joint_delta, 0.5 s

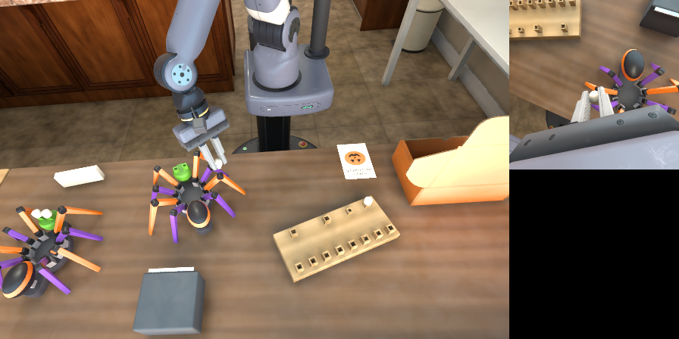R joints 35 30 100 29 47 -91, 447 -175 149, 29 22 -93, 59 -80 -1, 17. Torso joints 511. Base. Camera 876 -66 687, -59 -3 -80, 4 100 -7

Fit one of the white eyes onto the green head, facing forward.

R649581393478581375483 B500500500
